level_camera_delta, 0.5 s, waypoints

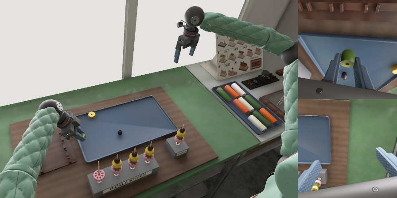R 252 611 1000, 0 100 0, 73 0 69, 110. L -199 866 657, 48 87 14, -28 0 96, 26. Base. Camera 1809, 8 67 73, 99 -12 0

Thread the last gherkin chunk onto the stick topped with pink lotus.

R500500500 L519416435501501500498 B500500500
